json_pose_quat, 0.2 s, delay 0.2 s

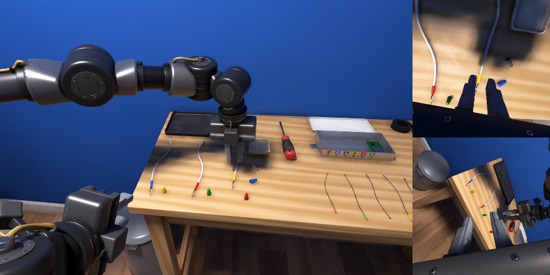R 539 196 186, 0 82 -58, 17 57 81, 30. L 716 476 66, 6 -1 -100, 99 -9 6, 18. Camera 721 -33 526, -12 78 -61, 99 13 -4
{"right": {"position": [0.539, 0.196, 0.186], "rotation": [0.040, -0.078, -0.884, -0.459], "gripper": 0.030}, "left": {"position": [0.716, 0.476, 0.066], "rotation": [0.025, 0.739, 0.673, 0.020], "gripper": 0.018}}

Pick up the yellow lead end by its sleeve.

{"right": {"position": [0.540, 0.195, 0.186], "rotation": [0.040, -0.078, -0.884, -0.460]}, "left": {"position": [0.717, 0.475, 0.058], "rotation": [0.024, 0.739, 0.673, 0.022]}}
